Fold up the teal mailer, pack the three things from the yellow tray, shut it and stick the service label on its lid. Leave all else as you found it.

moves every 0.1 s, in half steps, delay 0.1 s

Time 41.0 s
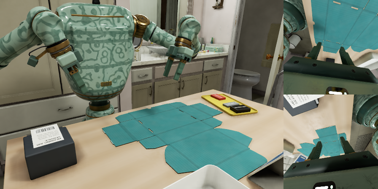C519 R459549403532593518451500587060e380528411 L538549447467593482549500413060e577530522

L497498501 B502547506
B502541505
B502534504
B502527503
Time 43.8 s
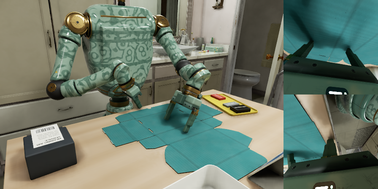C519 R500593465541588523450500587000e408564452 L534591418459588476550499413107e559551503

hold
hold
R505504489 L499516502
R509500482 L499518502
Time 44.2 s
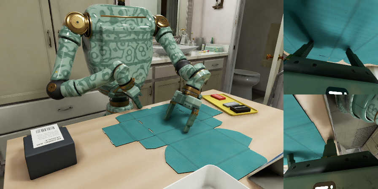C519 R500593465541588524450500587000e408564452 L534591418459588476550499413107e559551503

R512500481
R508498491
R503494495
R500490496
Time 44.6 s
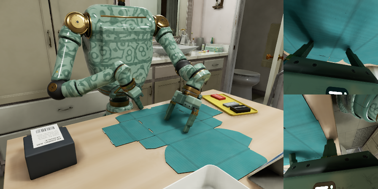C519 R502592463540588523450500587000e410564451 L534591418459588476550499413107e559551503

R500484496
R501480494
R503476492
R504472490
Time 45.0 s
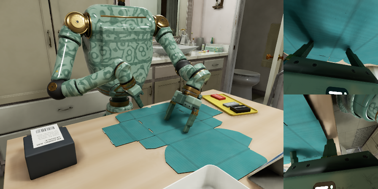C519 R502589463540588524450499587000e411562448 L534591418459588476550499413107e559551503

R506468487
R507468485
R511468479e517488480
R514468474
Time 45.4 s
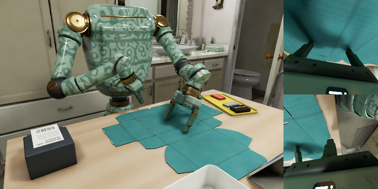C519 R503583460541588523451500587000e414560444 L534591418459588476550499413107e559551503

R517474468
R521478463
R524486458
R525496457
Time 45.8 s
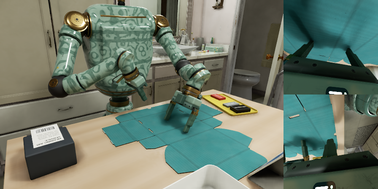C519 R507577453541588523451500587000e418556439 L534591418459588476550499413107e559550503

R524506454
R523512455e520502498
R525516457e521506504
R523522460
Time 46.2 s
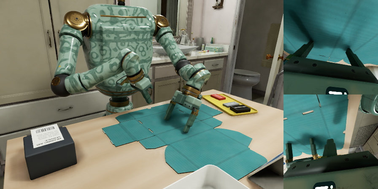C519 R512579444540588524450499587000e423556438 L534591418459588476550499413107e559551503

R521528463
R517534468
R512534477
R508532484
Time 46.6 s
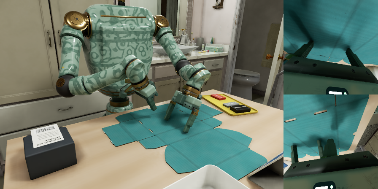C519 R516585438540588524450499587000e426557439 L534591418459588476550499413107e559551503

R504520490
R501502498
R494474510
R485450524
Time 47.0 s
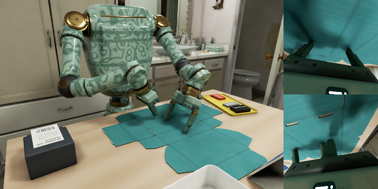C519 R517588437541588524450500587000e426557439 L534591418459588476550499413107e559551503

R477448540
R471460555e475498499
R464482565e469510511
R464500565e467514519
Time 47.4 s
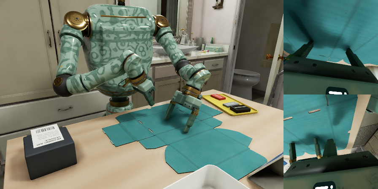C519 R510578448541588523451500587000e421556438 L534591418459588476550499413107e559551503

R476506542
hold
hold
hold
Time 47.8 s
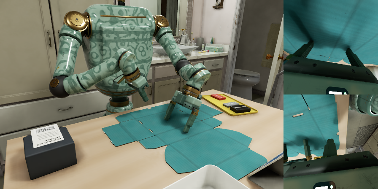C519 R507579453541588523451500587000e418557440 L534591418459588476550499413107e559551503

hold
hold
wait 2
R492506514
R482512533
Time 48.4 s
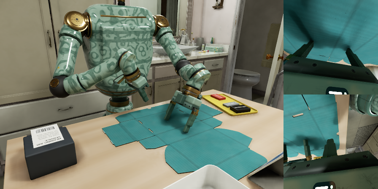C519 R507579454541588523450500587000e417558440 L534591418459588476550499413107e559551503

R470522552
R466532561
R476544546e468526548
R489548521e477524545
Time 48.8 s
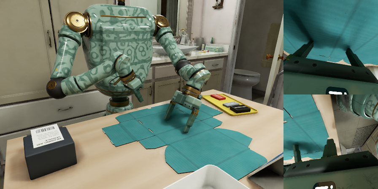C519 R500585465541588523451500587000e410562448 L534591418459588476550499413107e559550503

R497542505
R499534497
R502524497
R502514497
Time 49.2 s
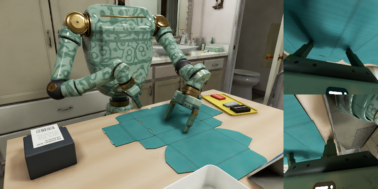C519 R500593465541588523450500587000e408564453 L534591418459588476550499413107e559551503

R502508497
hold
hold
R506504487
R511500479
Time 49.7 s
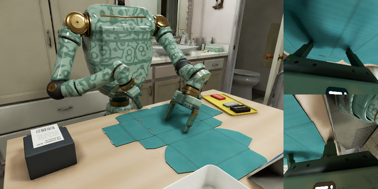C519 R500593465541588524450500587000e409564452 L534591418459588476550499413107e559550503

R512500477
hold
R503494495
R503490495
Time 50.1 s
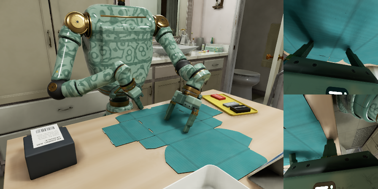C519 R501592463540588524450499587000e410564451 L534591417459588476550499413107e559550503

R504484493
R504480493
R505474492
R505472489
